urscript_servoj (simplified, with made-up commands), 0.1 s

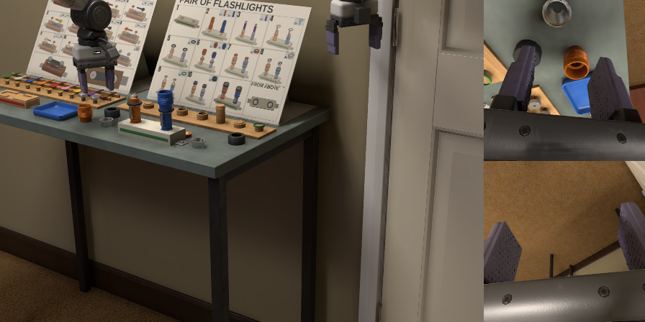R joints -48 3 0 132 0 -84 0, 103 -250 207, 0 -3 -100, 4 -100 3, 94. L joints 49 44 -110 85 54 -44 -112, 366 301 99, -1 0 -100, -10 99 0, 52. Torso joints 761. Base. Camera -1505 541 609, 89 -29 -36, -31 -95 -1
right: servoj([-0.8381, 0.0592, -0.0022, 2.3023, 0.0042, -1.4636, 0.0061])
right: rq_move(0)
left: servoj([0.8503, 0.7765, -1.9181, 1.4871, 0.9380, -0.7599, -1.9499])
left: rq_move(113)
set_torso([0.761])
set_base([0.000, 0.000, 0.0000])

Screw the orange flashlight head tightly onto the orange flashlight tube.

right: servoj([-0.8386, 0.0595, -0.0016, 2.3023, 0.0051, -1.4636, 0.0058])
left: servoj([0.7992, 0.7461, -1.8258, 1.3285, 1.0335, -0.7401, -1.7711])
